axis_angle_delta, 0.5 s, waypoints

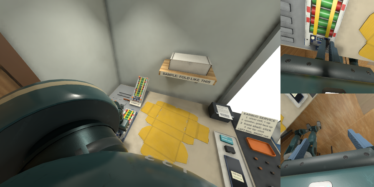R 284 -395 400, 0 0 -100, 0 -100 0, 110. L 190 348 60, 0 1 -100, 44 -90 0, 11. Base. Head 47 41. Camera 87 62 612, 51 55 -66, 73 -68 0

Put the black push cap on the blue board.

left position: -0.1 0.0 -1.1; rotation: -0.84 0.33 -0.43 0.1; gripper: 0.9
base: 0.0 0.0 0.0
head: -0.1 0.0
